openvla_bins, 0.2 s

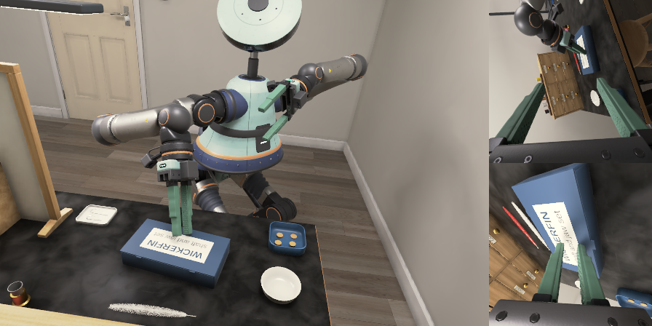R -126 134 598, 9 99 -13, 54 6 84, 19. L 52 -98 720, -58 65 -49, 16 68 71, 80. Camera 473, 8 -87 -49

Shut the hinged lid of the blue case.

128 107 127 127 128 129 141 128 128 128 128 128 128 255
